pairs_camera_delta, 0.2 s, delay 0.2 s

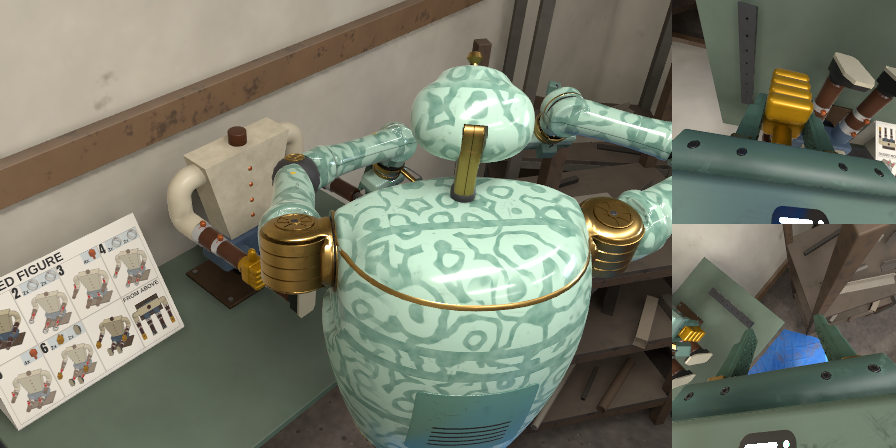R 409 -157 1538, -8 24 97, 99 -6 10, 72. L 88 -42 1704, -21 65 74, -69 43 -58, 42. Base. Camera 1268, 2 -79 -61

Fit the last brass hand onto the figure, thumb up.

R: position x=+0 y=+0 z=+0 | L: position x=-8 y=-5 z=+5 rotation rx=+0.1 ry=+0.0 rz=+0.0 grip=-11 | base forward=+0 left=+0 turn_left=+0.0
